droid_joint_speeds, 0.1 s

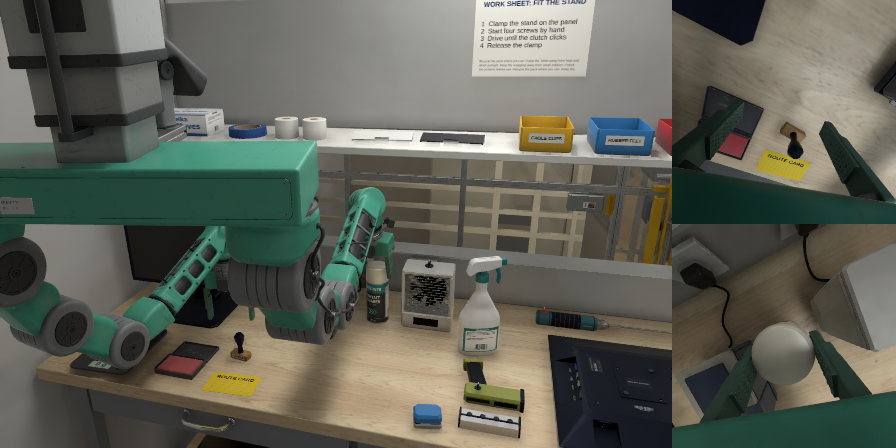R joints 10 38 16 57 138 116 152, 674 -373 148, 27 -11 -96, -37 -93 0, 64. L joints -23 27 8 79 117 151 140, 513 19 93, 0 0 -100, 0 -100 0, 104. Torso joints 527. Base. Camera -754 -415 831, 93 10 -35, 10 -99 -3

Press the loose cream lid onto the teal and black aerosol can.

[0.00, -0.01, 0.00, 0.01, 0.00, 0.00, 0.00, 0.23, 0.00, -0.01, 0.00, 0.00, 0.00, 0.01, 0.00, 0.00, 0.000, 0.000, 0.000, 0.00]
